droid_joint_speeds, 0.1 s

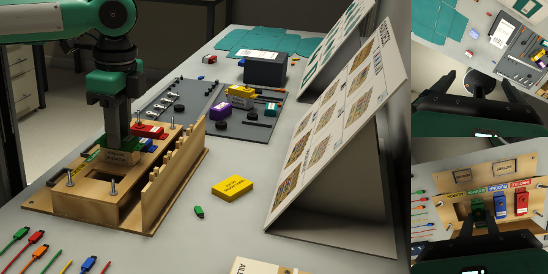R joints 117 101 -114 111 -94 93 -152, 393 -597 94, 0 0 -100, 29 96 0, 28. L joints 117 31 -95 95 -66 97 -115, 562 110 319, 0 0 -100, 0 -100 0, 110. Torso joints 555. Base. Camera 526 -1298 431, 2 90 -43, 100 0 3

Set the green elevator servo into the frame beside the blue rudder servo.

[-0.11, -0.01, -0.08, -0.01, -0.05, -0.19, 0.00, 1.00, 0.00, 0.00, 0.00, 0.00, 0.00, 0.00, 0.00, 0.00, 0.000, 0.000, 0.000, 0.00]
